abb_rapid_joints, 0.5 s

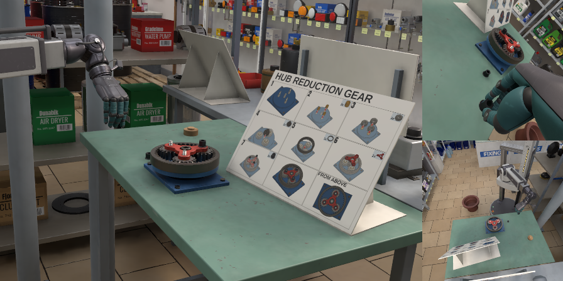R joints -53 92 41 -37 -91 88, 462 366 79, 1 0 -100, 81 -58 1, 7, tips 15 35 121, 21 61 123, 4 52 123, -12 51 120, -28 54 107. Torso joints 606. Base. Camera 982 -986 480, -17 94 -30, 98 19 5
MoveAbsJ [-53.2,92.4,41.0,-37.4,-91.1,87.9], vmax, fine, tool0;
g_MoveTo 6.6;
Set_thumb [14.7,35.0,121.3];
Set_index [21.4,61.3,122.6];
Set_middle [3.8,51.8,122.6];
Set_ring [-12.4,51.2,119.5];
Set_little [-27.9,53.7,107.0];
Set_torso [606.0];
Set_base [0.0,0.0,0.0];

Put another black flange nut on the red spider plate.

MoveAbsJ [-42.0,97.8,36.3,-34.2,-82.7,67.1], vmax, fine, tool0;
g_MoveTo 0.0;
Set_thumb [16.7,51.0,115.3];
Set_index [20.4,48.3,118.7];
Set_middle [4.8,47.8,120.6];
Set_ring [-12.4,50.2,119.5];
Set_little [-27.9,52.7,107.0];
